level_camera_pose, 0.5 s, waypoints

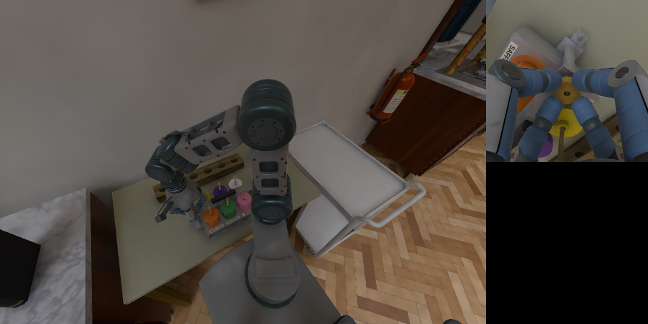R -184 617 310, 5 100 3, -40 -1 92, 22, tips 0 -20 157, 20 0 157, 0 21 157, -20 0 157. Base. Camera 754, 0 76 65, 100 0 0
R454654327505600503460499592022t500500500i500500500m500500500r500500500 B500500500

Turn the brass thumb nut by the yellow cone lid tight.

R454654327505600503569494572007t500504497i492499496m500492497r510499495
